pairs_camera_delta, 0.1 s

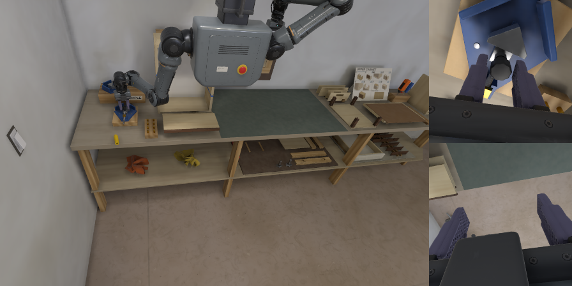R 333 -597 1400, -12 73 67, 97 -6 24, 94. L -600 -238 1564, -13 73 67, 88 -22 41, 34. Base. Camera 1043, 12 -73 -67

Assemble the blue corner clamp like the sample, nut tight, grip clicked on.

R: position x=+0 y=+0 z=+0 | L: position x=+0 y=+0 z=+0 grip=-11 | base forward=+0 left=+0 turn_left=+0.0
